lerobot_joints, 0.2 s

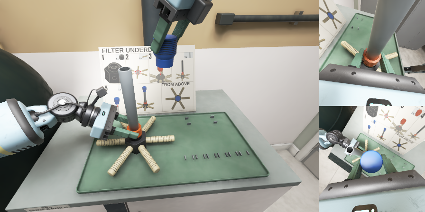R joints 151 25 -86 82 -72 82 -162, 564 -57 347, 36 33 -87, 69 -72 1, 54. L joints 107 40 -82 92 -49 48 120, 551 39 89, -2 -88 -47, -100 2 0, 45. Torso joints 374. Base. Head -6 37. Camera 213 -9 430, 80 -8 -60, -10 -100 0
{"right_j1.pos": 151.2, "right_j2.pos": 25.3, "right_j3.pos": -86.4, "right_j4.pos": 82.3, "right_j5.pos": -72.1, "right_j6.pos": 82.1, "right_j7.pos": -162.2, "right_grip.pos": 49, "left_j1.pos": 107.1, "left_j2.pos": 40.1, "left_j3.pos": -82.0, "left_j4.pos": 91.9, "left_j5.pos": -49.2, "left_j6.pos": 47.6, "left_j7.pos": 119.5, "left_grip.pos": 41, "t1.pos": 373.7, "forward.pos": 0.0, "left.pos": 0.0, "turn_left.pos": 0.0, "pan.pos": -5.7, "tilt.pos": 36.7}

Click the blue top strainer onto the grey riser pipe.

{"right_j1.pos": 150.5, "right_j2.pos": 18.9, "right_j3.pos": -82.5, "right_j4.pos": 76.2, "right_j5.pos": -72.9, "right_j6.pos": 84.9, "right_j7.pos": -163.3, "right_grip.pos": 42, "left_j1.pos": 106.8, "left_j2.pos": 40.1, "left_j3.pos": -82.0, "left_j4.pos": 91.7, "left_j5.pos": -49.2, "left_j6.pos": 47.6, "left_j7.pos": 119.2, "left_grip.pos": 39, "t1.pos": 374.9, "forward.pos": 0.0, "left.pos": 0.0, "turn_left.pos": 0.0, "pan.pos": -5.6, "tilt.pos": 36.7}
